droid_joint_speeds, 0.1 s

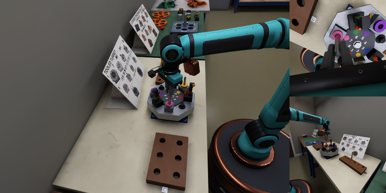R joints -10 -5 100 0 85 147, 599 95 1006, 0 0 -100, 68 -73 0, 15. Camera 557 710 1573, 19 -70 -69, -98 -19 -7

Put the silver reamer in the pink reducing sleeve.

[-0.01, -0.01, 0.05, 0.00, -0.05, 0.01, 0.94]
